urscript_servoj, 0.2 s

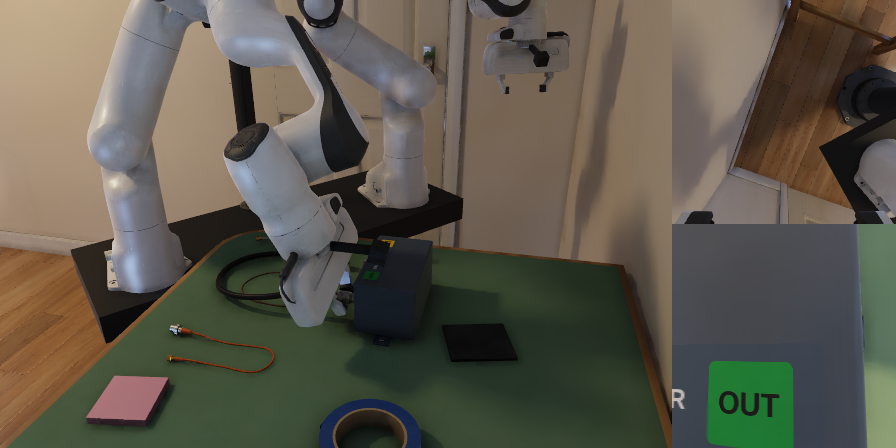R joints -105 -28 119 129 73 44 105, 596 -187 41, 16 38 -91, 62 -75 -21, 27. L joints -71 -55 26 161 32 73 86, 300 536 206, 14 -8 -99, -49 -87 0, 80. Camera 1194 -554 495, -77 47 -43, 53 84 -4
servoj([-1.8374, -0.4834, 2.0840, 2.2445, 1.2664, 0.7619, 1.8289]) # right
rq_move(168) # right
servoj([-1.2365, -0.9557, 0.4610, 2.8074, 0.5596, 1.2698, 1.4957]) # left
rq_move(0) # left

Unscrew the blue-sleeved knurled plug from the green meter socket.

servoj([-2.0606, -0.4940, 2.1702, 2.1572, 1.2805, 1.0935, 1.8506]) # right
rq_move(254) # right
servoj([-1.2365, -0.9557, 0.4620, 2.8072, 0.5591, 1.2697, 1.4965]) # left
